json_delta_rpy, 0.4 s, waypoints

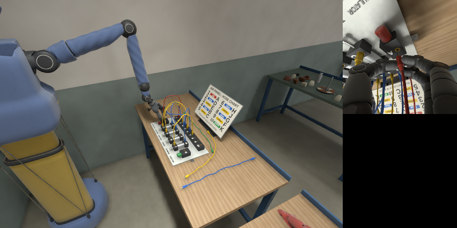R -42 -977 937, -12 -54 -83, 84 -50 20, 4, tips 0 -16 159, 15 13 160, -15 8 159. Base. Camera -1248 -524 1847, 76 -33 -57, -41 -91 -2

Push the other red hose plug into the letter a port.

{"arm": {"position": {"x": 0.4, "y": -0.1, "z": -2.8}, "rotation": {"roll": -1.4, "pitch": -0.3, "yaw": 0.0}, "grip": 0.00, "thumb": {"thumb_x": 0.0, "thumb_y": 2.7, "thumb_z": -1.0}, "index": {"index_x": 0.0, "index_y": -5.0, "index_z": -3.0}, "middle": {"middle_x": 0.0, "middle_y": -0.2, "middle_z": 0.0}}}
